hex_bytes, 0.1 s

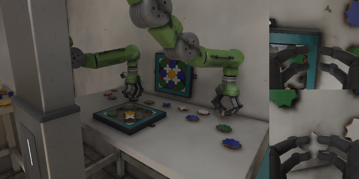R 430 326 795, 0 100 0, -56 0 83, 12, tips 18 -14 130, 18 14 130, -18 14 130, -18 -14 131. L -11 305 971, 0 100 0, 66 0 75, 17, tips 18 16 131, 18 -17 131, -18 -17 131, -18 16 131. Base. Camera 362, 0 25 97, 100 1 0

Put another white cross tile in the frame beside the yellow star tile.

8E18B77B18028087DBFFF8008008008007ED7F38007F37FA80080D7F990287A8008028057CDDD7800800800800800800800800800800800800800800800
